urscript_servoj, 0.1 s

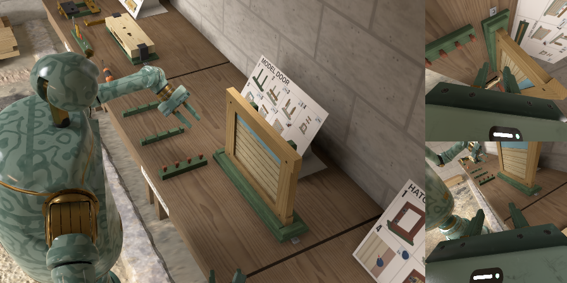R joints -1 66 3 105 -71 83 -104, 387 -295 244, 15 93 -34, 99 -16 -1, 54. L joints -8 51 21 110 107 -77 99, 441 398 179, 59 -49 -64, 74 -1 68, 32. Torso joints 368. Base. Camera 187 -1024 1323, 17 74 -65, 98 -22 0
servoj([-0.0192, 1.1440, 0.0470, 1.8390, -1.2341, 1.4516, -1.8076]) # right
rq_move(130) # right
servoj([-0.1461, 0.8827, 0.3727, 1.9132, 1.8664, -1.3355, 1.7203]) # left
rq_move(181) # left
set_torso([0.368])
set_base([0.000, 0.000, 0.0000])

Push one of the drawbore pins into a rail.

servoj([-0.0200, 1.1447, 0.0489, 1.8402, -1.2337, 1.4513, -1.8066]) # right
servoj([-0.2481, 0.8975, 0.3433, 1.8911, 2.0015, -1.3712, 1.8639]) # left
set_base([0.000, 0.000, -0.0001])
